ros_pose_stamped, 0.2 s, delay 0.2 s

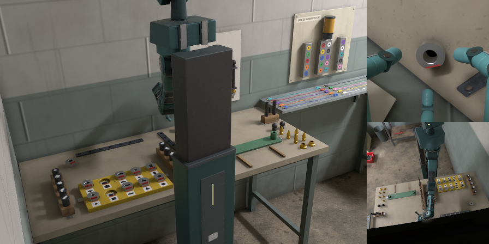R 544 -281 70, 5 -18 -98, -5 98 -18, 78, tips 0 -48 152, 41 24 152, -41 24 153. Base. Camera -1204 762 990, 77 -48 -42, -54 -84 -3
pose: {position: {x: 0.5442, y: -0.2813, z: 0.0702}, orientation: {x: -0.030, y: 0.995, z: -0.091, w: 0.021}}
gripper: {position: 0.0784}
thumb: {thumb_x: 0.0000, thumb_y: -0.0476, thumb_z: 0.1521}
index: {index_x: 0.0409, index_y: 0.0236, index_z: 0.1522}
middle: {middle_x: -0.0413, middle_y: 0.0239, middle_z: 0.1526}
base: {forward: 0.0000, left: 0.0000, turn_left: 0.000}

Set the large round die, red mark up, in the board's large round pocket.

pose: {position: {x: 0.5425, y: -0.2835, z: 0.0628}, orientation: {x: -0.029, y: 0.999, z: -0.036, w: 0.008}}
gripper: {position: 0.0701}
thumb: {thumb_x: 0.0000, thumb_y: -0.0426, thumb_z: 0.1521}
index: {index_x: 0.0369, index_y: 0.0216, index_z: 0.1522}
middle: {middle_x: -0.0373, middle_y: 0.0209, middle_z: 0.1526}
